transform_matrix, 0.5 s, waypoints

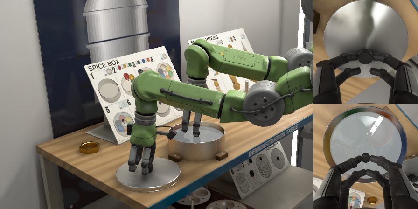R 506 192 68, 12 8 -99, -58 82 0, 15, tips 18 -15 146, 18 16 146, -18 5 142, -18 -5 142. L 497 419 21, 12 7 -99, -58 81 -1, 26, tips 19 20 131, 18 -22 131, -18 -18 130, -18 18 130. Base. Camera -314 1084 562, 70 -64 -31, -69 -72 -6
right matrix: -0.810 -0.575 0.115 0.506 -0.570 0.818 0.080 0.192 -0.140 -0.001 -0.990 0.068; gripper: 0.015; thumb: 0.018 -0.015 0.146; index: 0.018 0.016 0.146; middle: -0.018 0.005 0.142; ring: -0.018 -0.005 0.142
left matrix: -0.805 -0.581 0.118 0.497 -0.576 0.814 0.075 0.419 -0.140 -0.008 -0.990 0.021; gripper: 0.026; thumb: 0.019 0.020 0.131; index: 0.018 -0.022 0.131; middle: -0.018 -0.018 0.130; ring: -0.018 0.018 0.130
base: 0.000 0.000 0.000

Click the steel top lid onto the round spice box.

right matrix: -0.810 -0.575 0.115 0.506 -0.570 0.818 0.080 0.192 -0.140 -0.001 -0.990 0.065; gripper: 0.022; thumb: 0.018 -0.018 0.146; index: 0.018 0.020 0.146; middle: -0.018 0.009 0.143; ring: -0.018 -0.009 0.143
left matrix: -0.805 -0.581 0.118 0.497 -0.576 0.814 0.075 0.419 -0.139 -0.007 -0.990 0.020; gripper: 0.010; thumb: 0.018 0.015 0.127; index: 0.018 -0.010 0.126; middle: -0.018 -0.011 0.126; ring: -0.018 0.009 0.127
